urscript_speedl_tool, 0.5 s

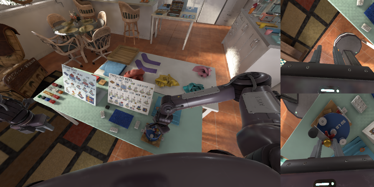R 125 683 217, 0 100 0, -45 0 89, 30. L -490 532 171, 0 100 0, 98 0 19, 31. Base. Camera 854, 0 79 61, 100 0 0

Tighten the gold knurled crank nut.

speedl(in_tool([0.001, 0.000, 0.000, 0.00, 0.00, -0.64]), a=5) # right
rq_move(228) # right
speedl(in_tool([0.000, 0.000, 0.000, 0.00, 0.00, 0.00]), a=5) # left
rq_move(183) # left
set_base([0.000, 0.000, 0.000])
